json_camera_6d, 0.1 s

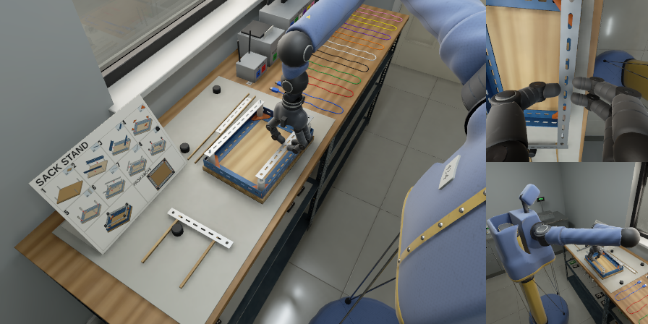R 149 -60 1162, 2 64 77, 82 43 -38, 17, tips 0 -22 160, 15 17 161, -15 17 160. Base. Camera 987, -2 -64 -77
{"arm": {"position": [0.149, -0.060, 1.162], "rotation": [0.577, -0.637, 0.512, 0.817, 0.433, -0.382], "gripper": 0.017, "thumb": [0.000, -0.022, 0.160], "index": [0.015, 0.017, 0.161], "middle": [-0.015, 0.017, 0.160]}, "base": [0.000, 0.000, 0.000]}

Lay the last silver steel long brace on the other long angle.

{"arm": {"position": [0.149, -0.058, 1.164], "rotation": [0.580, -0.635, 0.510, 0.814, 0.435, -0.385], "gripper": 0.002, "thumb": [0.000, -0.001, 0.146], "index": [0.015, 0.001, 0.152], "middle": [-0.015, 0.001, 0.151]}, "base": [0.000, 0.000, 0.000]}
